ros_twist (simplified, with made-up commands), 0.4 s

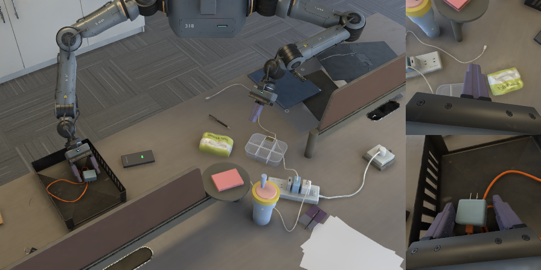R 512 -486 29, 64 42 -64, 55 -83 0, 70. L 414 173 245, 51 -39 -76, -65 -76 -5, 0. Base. Camera 1783 -77 1519, -71 3 -71, 3 100 1

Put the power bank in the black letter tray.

right_twist: {linear: {x: -0.004, y: -0.002, z: 0.050}, angular: {x: -0.05, y: 0.08, z: 0.00}}
right_gripper: {position: 0.070}
left_twist: {linear: {x: 0.000, y: 0.000, z: 0.000}, angular: {x: 0.00, y: 0.00, z: 0.00}}
left_gripper: {position: 0.000}
cmd_vel: {linear: {x: 0.000, y: 0.000}, angular: {z: 0.000}}
